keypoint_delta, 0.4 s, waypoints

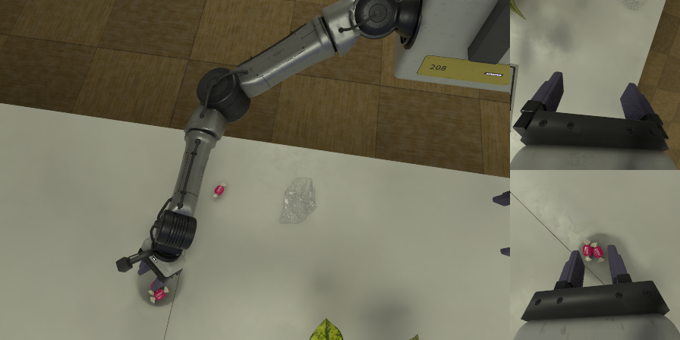R -243 1070 227, -42 82 -39, -69 0 73, 40. L 491 845 277, -52 85 5, 7 -2 100, 94. Base. Camera 1160, 0 91 43, 100 0 0

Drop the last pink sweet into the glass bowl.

R541481573500499495494499502 L500500500
